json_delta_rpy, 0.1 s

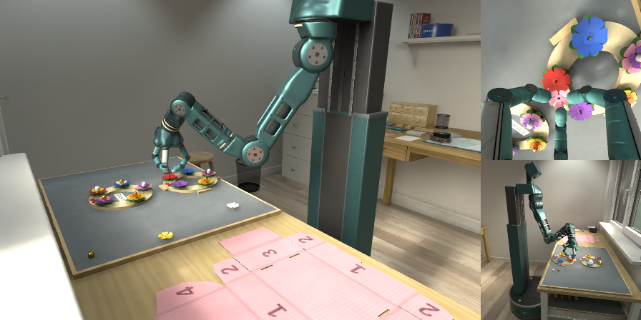R 434 -280 57, 0 -1 -100, -36 93 -1, 26, tips 0 -25 136, 17 10 137, -16 9 136. Base. Camera 892 741 416, -57 -77 -28, -81 59 0

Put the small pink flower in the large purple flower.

{"arm": {"position": {"x": -0.9, "y": 16.3, "z": 1.6}, "rotation": {"roll": 0.0, "pitch": 0.0, "yaw": -0.8}, "grip": 0.16}}
